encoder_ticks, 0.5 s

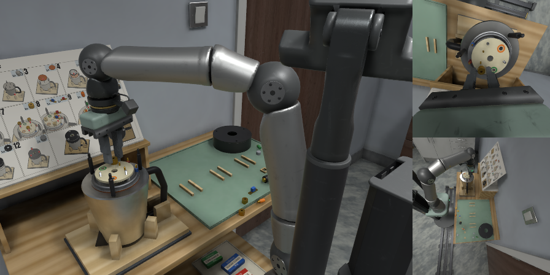R joints 8 11 47 84 -8 89 -159, 420 240 237, 0 0 -100, -32 95 0, 23. Torso joints 309. Base. Camera -241 482 620, 70 -56 -45, -63 -78 0
2134,2169,2587,3000,1958,3063,235,23,309,0,0,2048

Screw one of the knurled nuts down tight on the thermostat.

2076,2159,2513,3000,1976,3061,785,0,309,0,0,2048
